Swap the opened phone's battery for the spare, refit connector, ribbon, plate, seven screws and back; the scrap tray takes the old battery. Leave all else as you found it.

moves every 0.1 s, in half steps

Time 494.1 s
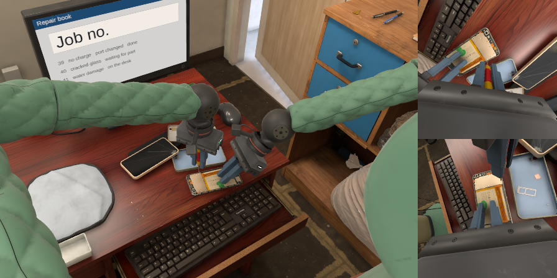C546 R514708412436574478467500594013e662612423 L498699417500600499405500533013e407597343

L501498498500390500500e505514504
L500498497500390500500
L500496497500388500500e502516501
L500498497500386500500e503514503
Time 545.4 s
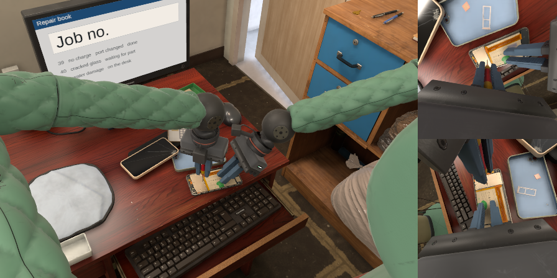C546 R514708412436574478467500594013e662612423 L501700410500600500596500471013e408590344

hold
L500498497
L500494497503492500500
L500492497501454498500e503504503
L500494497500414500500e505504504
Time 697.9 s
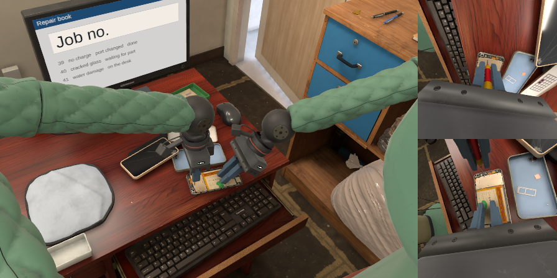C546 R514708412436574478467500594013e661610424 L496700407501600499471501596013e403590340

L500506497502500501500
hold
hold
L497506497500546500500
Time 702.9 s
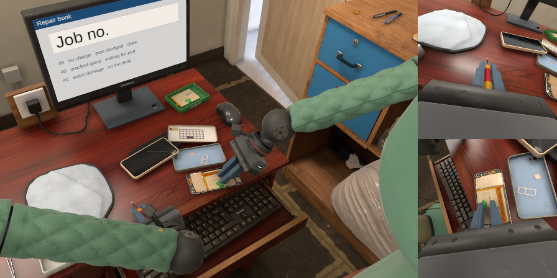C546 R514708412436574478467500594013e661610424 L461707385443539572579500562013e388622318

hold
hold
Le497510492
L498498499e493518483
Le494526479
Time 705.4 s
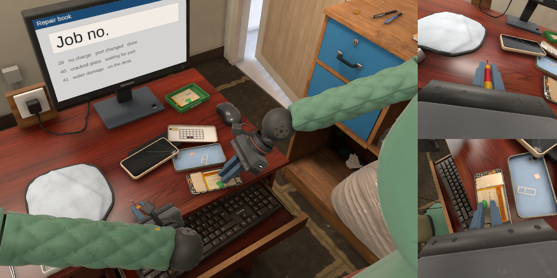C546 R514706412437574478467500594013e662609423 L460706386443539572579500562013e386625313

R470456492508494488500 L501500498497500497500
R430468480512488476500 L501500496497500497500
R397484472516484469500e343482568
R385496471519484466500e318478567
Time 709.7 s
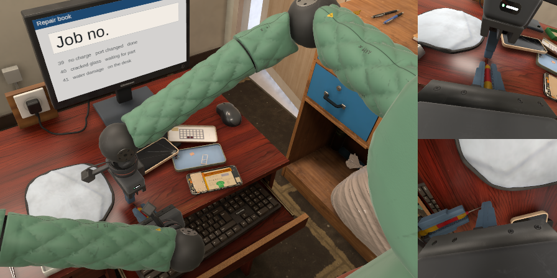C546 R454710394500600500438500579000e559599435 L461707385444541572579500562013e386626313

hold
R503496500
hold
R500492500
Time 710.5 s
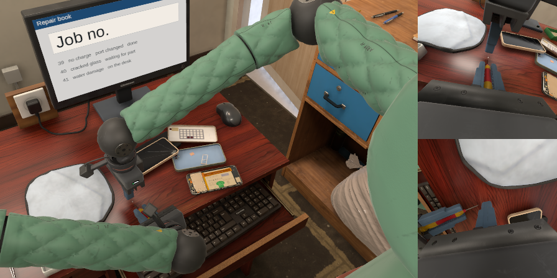C546 R453707395500600500438500579000e560597435 L462706384444541572579500562013e386626313

hold
hold
R502494501
R492476512e497490500 L501498496500508500500
R493460523497502503513e507484504 L500500494502518501500e476498469
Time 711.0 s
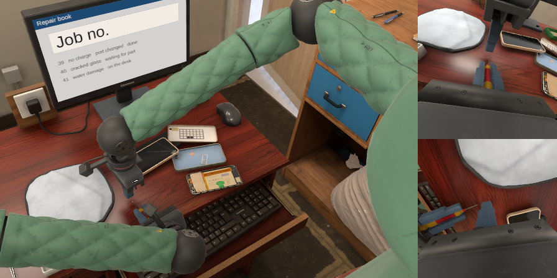C546 R453705396500600500438500579000e560596435 L462706384445541573580500560013e386626313

R531460532491506513500e571496519 L497500495502524501500e469506447
R579474534486512525500e638512530 L497498495504522501500e470512440
R610488531484516531500 L503500497503514503500
R617494530483518532500 L504500498502506501500
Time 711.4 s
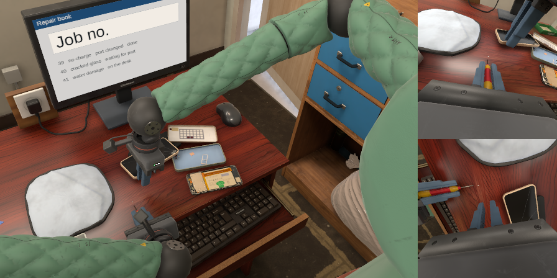C546 R462700402488599494443498582013e585596440 L461707383455540580587500549013e381627303

R620498529483518532500e689536499
R613498526484516531500e679528485 L501498498
R611496524484516531500
R611494525484516531500
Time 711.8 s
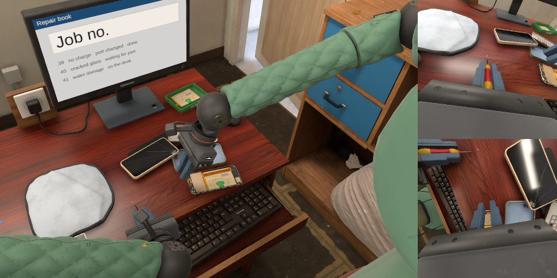C546 R487700408464592485455497589013e626602437 L462707383456539581588500548013e380627303

R612494526483516532500
R609498523482516530500e653518439
R588508515485514527500e612516446
R554520502490510521500
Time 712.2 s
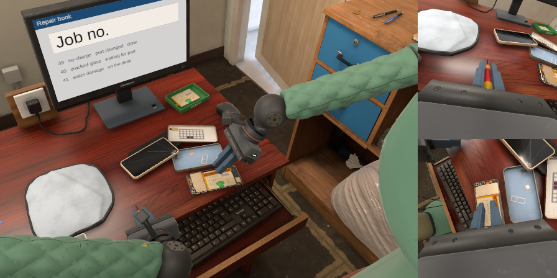C546 R512700414440578480467499595013e660605425 L462707383456539581588500548013e380627303

R518530492
R493528486497500503500
R488516487
hold
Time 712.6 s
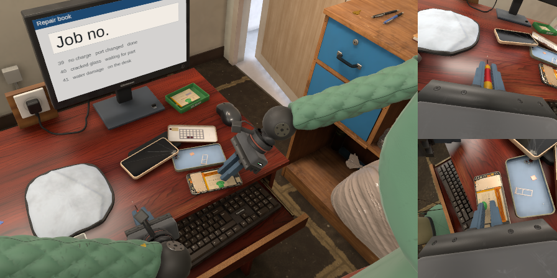C546 R514705412436574479469500595013e662609423 L461707383456539581588500548013e380627303

R501498496
hold
hold
hold
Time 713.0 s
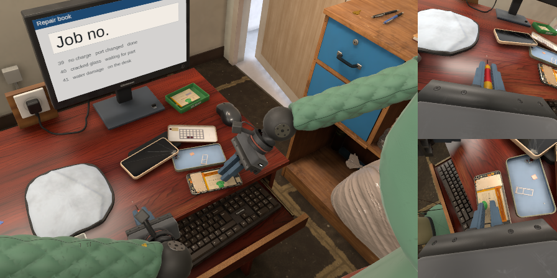C546 R514706412436574479469500595013e663609423 L462707383456539581588500548013e380627303

hold
hold
R498496496
R497496495 L497496497
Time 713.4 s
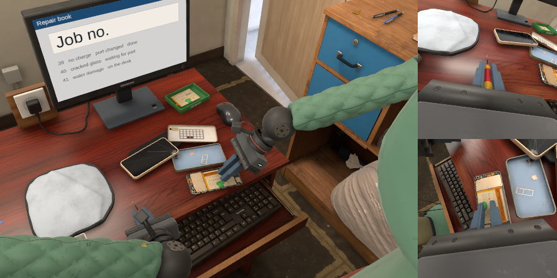C546 R514705412436574479469500595013e662609423 L462707383456539581588500548013e380627303

R495496493
L497498497
hold
hold
L498500499
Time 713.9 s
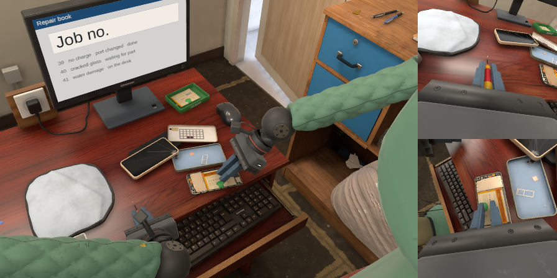C546 R513705412436574479469500595013e662609423 L461707383456539581588500548013e380627302

L496504502
hold
hold
hold
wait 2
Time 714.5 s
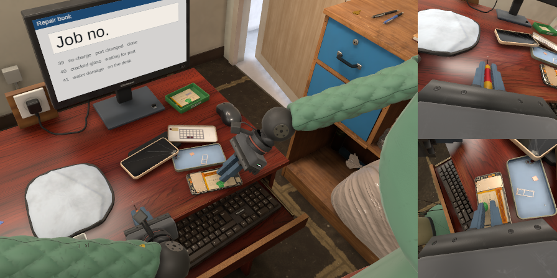C546 R513705412436574479469500595013e662609423 L461708383456539581588500548013e380627302

Re497510503 L497498503
L495496506
L496494505
hold
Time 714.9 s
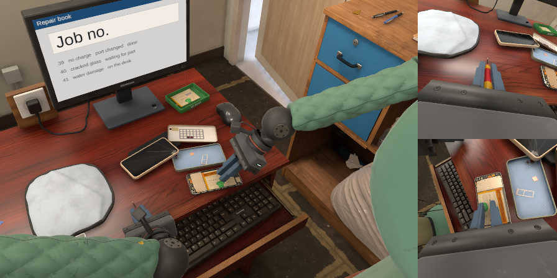C546 R513705412436574479469500595013e662610423 L460707384456539581588500548013e379627302

hold
L500498497
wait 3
L500498500
hold
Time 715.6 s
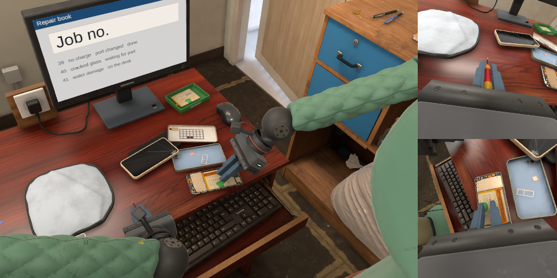C546 R513705412436574479469500595013e662610423 L460707385456539581588500548013e379627302

L498498499
L497498500
hold
hold
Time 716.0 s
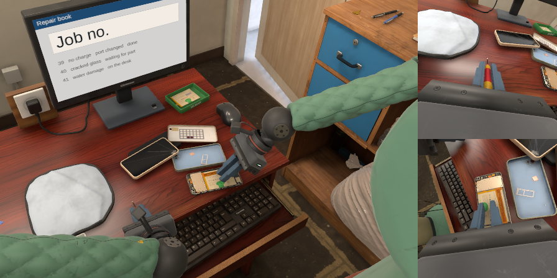C546 R513705411436574479469500595013e662610423 L460707385456539581588500548013e379627302

L498496499
hold
hold
hold
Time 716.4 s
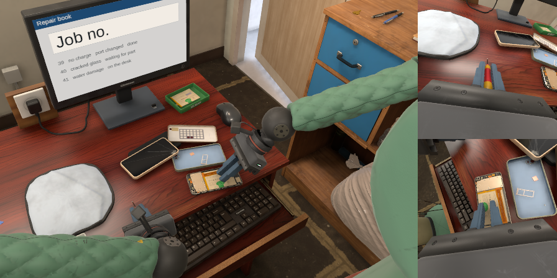C546 R513705412436574479469500595013e662610423 L460707385456539581588500548013e379627302

hold
hold
Re495512503 L501490498
L501486498
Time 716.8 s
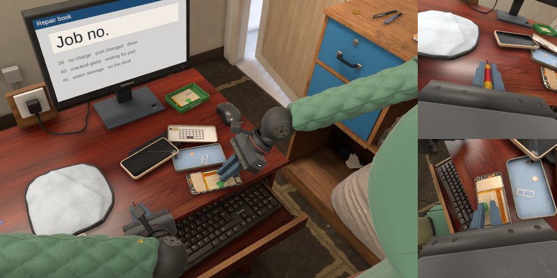C546 R513706411436574479469500595013e662610423 L460707385456540581588500548013e379627302

L500488497
L498490499
R500498497
hold
hold
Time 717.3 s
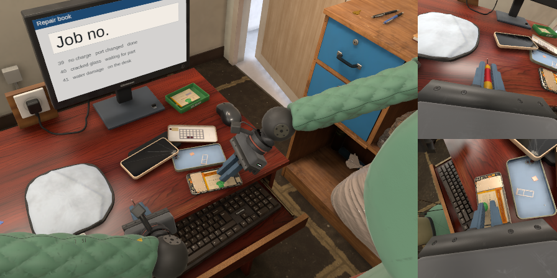C546 R513705412436574479469500595013e663611423 L460706385456539581588500548013e379627302

L500486503485498487500
L502474507468494470500
L504470511456488459500e481468476
L505474512453484454500e487470484
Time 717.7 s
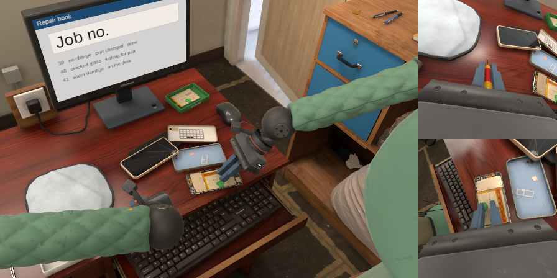C546 R513705412436574479469500595013e663611423 L460701387463566565584493554013e376622299

L507476517450482451500
L507478519450476451500
L509480521450468451500
L513482522448458450500
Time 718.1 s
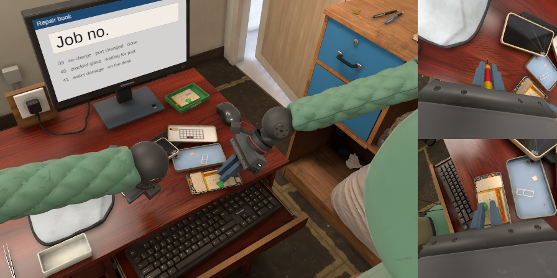C546 R513705412436574479469500595013e663611423 L462697392483594531567488573013e375615300

L516484524447442451500
L526486525454422458500e532522552
L537490521473406474500e532532546
L542492518489396488500e531536540
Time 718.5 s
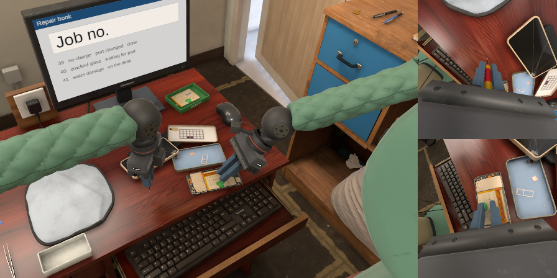C546 R513705412436574479469500595013e663611423 L468695398501600500511500599013e380618308

L542494515497396497500e528534535
L542494515500396500500e530530536
L544494517500394500500e531532535
L544496517500394500500e534536534
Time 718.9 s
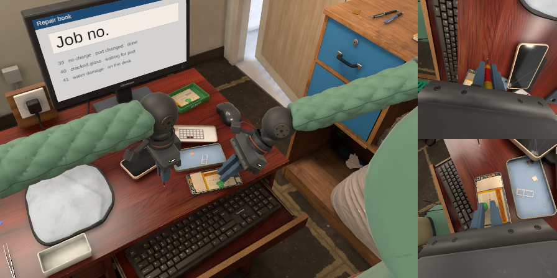C546 R513705412436574479469500595013e663611423 L476694402501600500446500584013e385624314

L542498515500396500500e534540532
R500500497 L542500515500394500500e535538533
R498504496 L541500514500392500500
R498506496 L538500514502394501500
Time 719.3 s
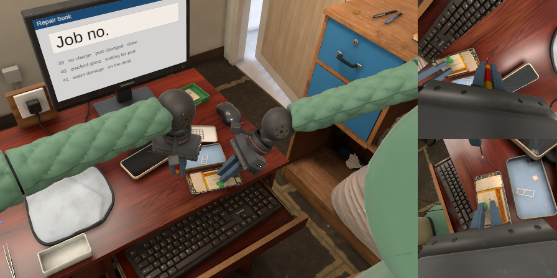C546 R513706412436574479469500595013e663611423 L486695406500600501401500514013e392631320

R500508497 L535502512502396501500
R500508497 L532504512500392500500e534542522
R501510496 L528506508501392498500e532540517
R500508494 L523504507500392500500
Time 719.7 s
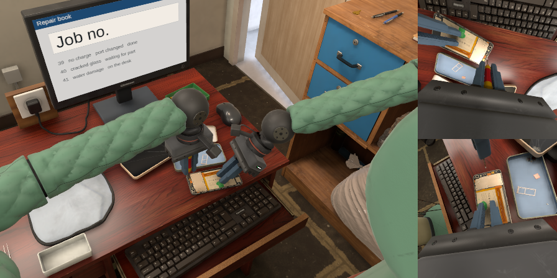C546 R513708412436574479469500595013e662612423 L492696408500600501420500440013e398640324

L517506504500394500500
R500508494 L513508503500404500500
L504508501502428501500
L501504498502454501500e513522500
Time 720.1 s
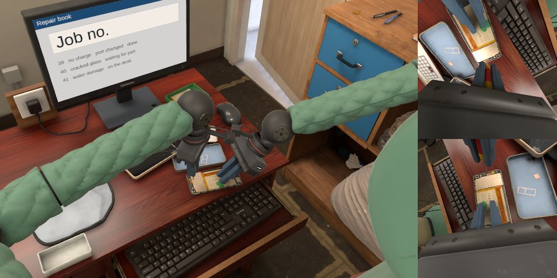C546 R513708412435573479469500595013e662612423 L495698409499600500470500405013e403649324

L501500498500478500500
hold
hold
hold
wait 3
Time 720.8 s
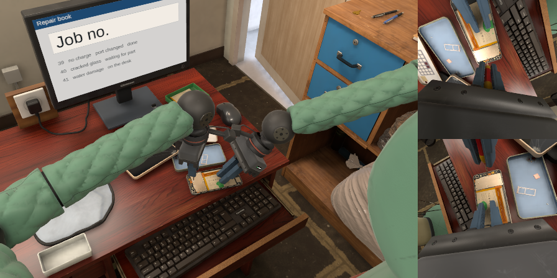C546 R513708412435573479469500595013e662612423 L495698409499600500475500403013e403650324

Le499486507
Le490458515
Le486440519
Le487436521
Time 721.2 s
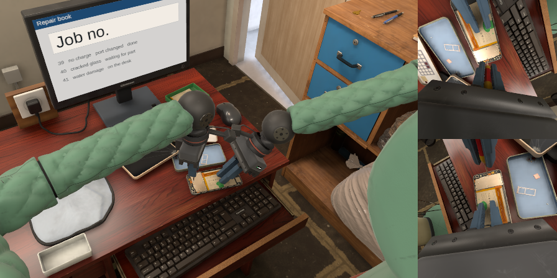C546 R513708412435573479469500595013e662612423 L495698409499600500475500403013e401643326

Le489432522
Le492432522
Le496432523
L500496497e499432523
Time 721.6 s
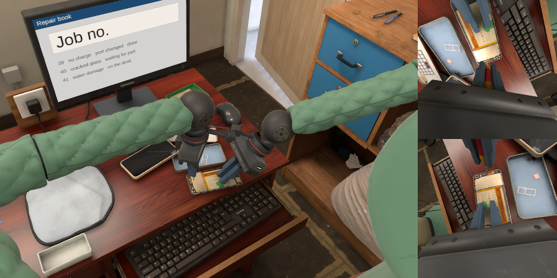C546 R513708412435573479469500595013e662612423 L495698409499600500475500403013e399627330

Le502432523
Le504432522
Le509434523
Le510438522
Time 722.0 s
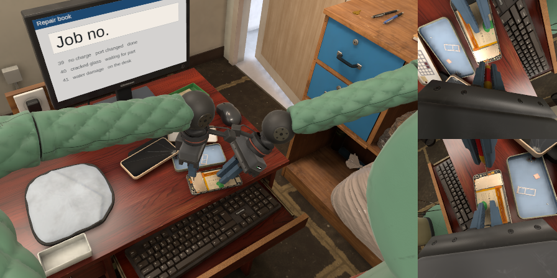C546 R513708412435573479469500595013e662612423 L495698409499600500475500403013e399612334

hold
hold
hold
hold
L498500499
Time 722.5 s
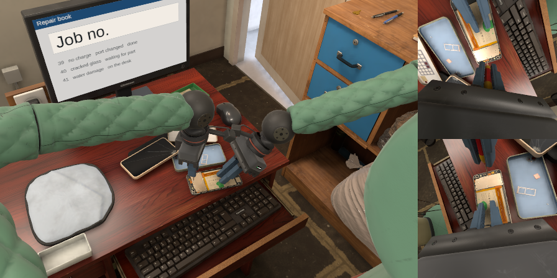C546 R513708412435573479469500595013e662613423 L495698409499600500475500403013e399607336

L499504502
L500504500503500500500
L500502497
hold
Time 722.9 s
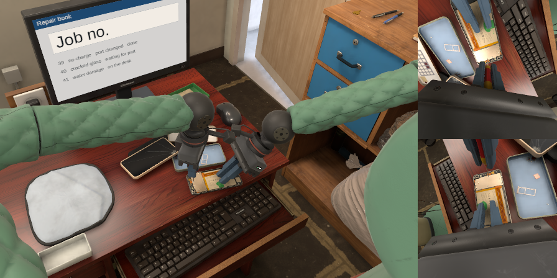C546 R513708412435573479469500595013e662613423 L495699410499600501475501403013e399608335

L498500499
hold
hold
L500500497
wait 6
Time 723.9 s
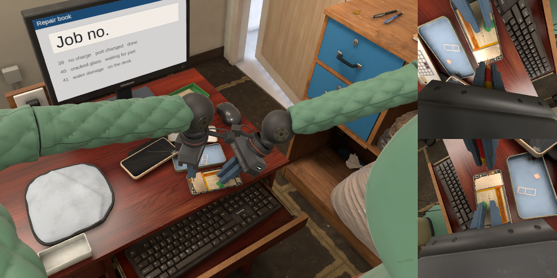C546 R513708412435573479469500595013e662613423 L495700410499600501475501403013e399608335

L500502497499500502500
hold
hold
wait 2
L498500499
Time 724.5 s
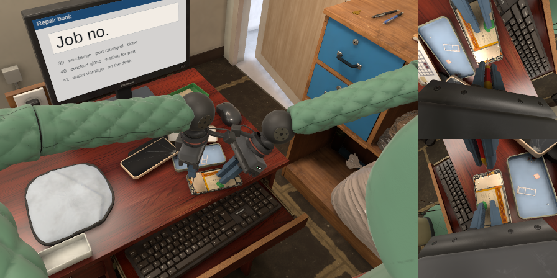C546 R513708412435573479469500595013e662613423 L495700410498600500475500403013e400608336

L498498499501500498500
hold
L500498497500500500500
L500500497
